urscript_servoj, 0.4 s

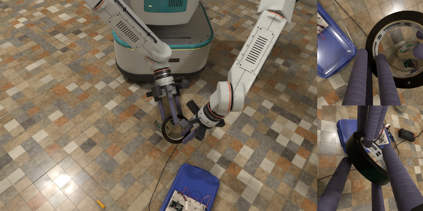R joints 121 15 40 119 14 56 28, 638 -6 222, 74 21 -63, 64 3 77, 56. L joints 111 16 42 73 137 58 -47, 697 33 197, -4 -39 -92, -81 -53 25, 18. Torso joints 41. Camera 1142 -127 915, -64 8 -77, 7 100 4
servoj([2.1078, 0.2693, 0.6899, 2.0718, 0.2455, 0.9824, 0.4803]) # right
rq_move(132) # right
servoj([1.9370, 0.2730, 0.7252, 1.2767, 2.3841, 1.0071, -0.8201]) # left
rq_move(214) # left
set_torso([0.041])

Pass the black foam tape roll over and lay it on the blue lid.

servoj([2.1098, 0.2752, 0.6880, 2.0786, 0.2398, 0.9818, 0.4812]) # right
rq_move(124) # right
servoj([1.9373, 0.2729, 0.7246, 1.2772, 2.3837, 1.0063, -0.8193]) # left
rq_move(224) # left
